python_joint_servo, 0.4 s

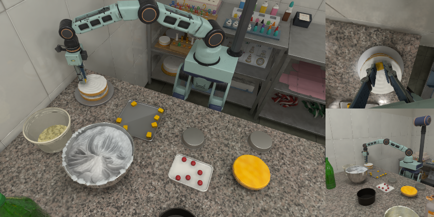R joints 55 60 -2 46 2 75 11, 412 -555 966, -1 0 -100, -92 -40 1, 23. Torso joints 382. Base. Camera 1096 137 1784, -61 -22 -76, -37 93 3
arm.servo_j([0.952, 1.046, -0.037, 0.799, 0.028, 1.302, 0.185])
arm.gripper.move(0.023)
torso.move(0.382)
base.move(0.000, 0.000, 0.000)

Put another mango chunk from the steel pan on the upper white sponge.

arm.servo_j([0.952, 1.045, -0.037, 0.797, 0.028, 1.305, 0.184])
arm.gripper.move(0.038)
